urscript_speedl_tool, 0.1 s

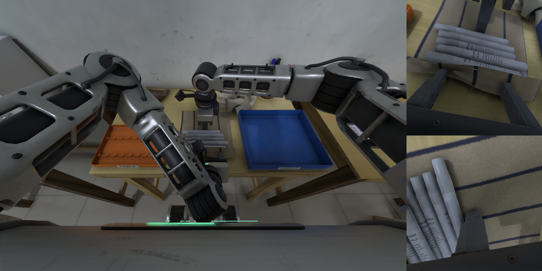R 7 423 329, 0 100 0, 1 0 100, 0. L 9 415 198, 1 64 77, 100 0 -1, 80. Base. Head 0 56. Camera 440, 0 83 56, 100 0 0

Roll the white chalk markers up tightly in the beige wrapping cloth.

speedl(in_tool([-0.005, 0.038, 0.000, 0.00, 0.00, 0.00]), a=5) # right
rq_move(255) # right
speedl(in_tool([0.000, 0.000, 0.000, 0.00, 0.00, 0.00]), a=5) # left
rq_move(70) # left
set_base([0.000, 0.000, 0.00])
set_head([0.00, 0.00])
